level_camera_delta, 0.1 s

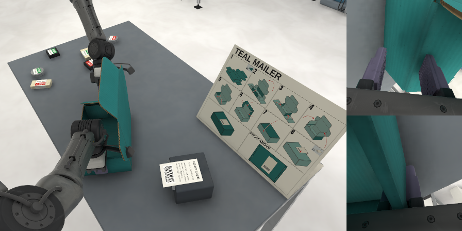R -228 720 446, 0 100 0, 12 0 -99, 9. L -249 669 716, 9 70 -71, 8 -71 -70, 51. Base. Camera 751, 0 73 68, 100 0 0

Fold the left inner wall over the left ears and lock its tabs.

R500501500500500500491 L502500478504500501499 B500500500
